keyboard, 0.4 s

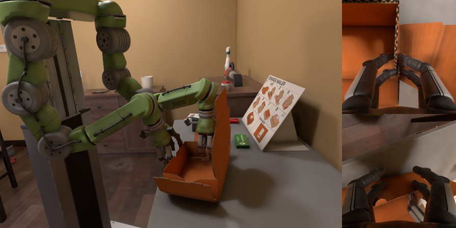R -15 406 791, 35 90 26, 27 -36 89, 60, tips 18 -38 146, 18 38 146, -18 38 146, -18 -38 146. L 120 416 822, 1 100 0, 37 0 93, 0, tips 18 2 144, 18 -14 147, -18 -7 140, -18 7 139. Base. Camera 1255, -2 29 96, 100 7 0

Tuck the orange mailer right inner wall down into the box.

R> a43 r15 s36 k1 j1 x1
